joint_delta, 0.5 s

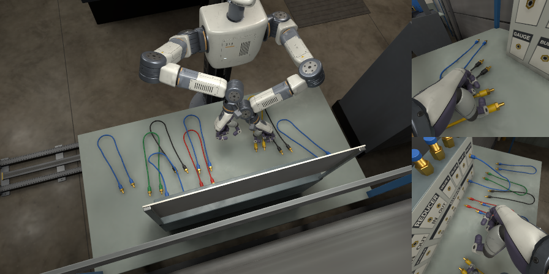R joints 128 37 -113 108 -87 86 -12, 558 -159 215, 44 38 -81, 4 -91 -41, 15, tips 17 26 107, 17 68 108, 7 44 74, -10 41 65, -21 39 59. L joints 102 4 -118 98 -110 97 2, 549 30 16, 45 -9 -89, -20 -98 -1, 14, tips 17 -27 106, 17 -68 108, 7 -43 74, -10 -40 67, -21 -39 59. Torso joints 650. Base. Camera 988 -416 1350, -37 12 -92, 26 97 2

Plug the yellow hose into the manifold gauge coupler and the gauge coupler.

R499498500498500500500501t500499500i500500500m500500500r500500500l500500500 L484522477499469470494501t500501500i500500500m500500500r500500500l500500500 B500500500
